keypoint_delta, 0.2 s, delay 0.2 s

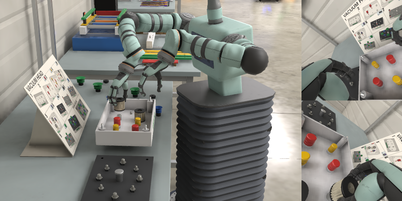R -125 623 1569, 1 100 0, -69 1 -72, 40, tips 13 13 105, 20 65 105, 5 65 106. L 1 531 1437, 0 100 0, 85 0 53, 53, tips 13 -6 105, 20 -72 105, 6 -72 106. Base. Camera 750, 0 37 93, 100 0 0

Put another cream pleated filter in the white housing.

R499506500497501497503501503t500501500i500500500m500498500 L500500500504500502496500497t500499500i500500500m500500500 B500500500
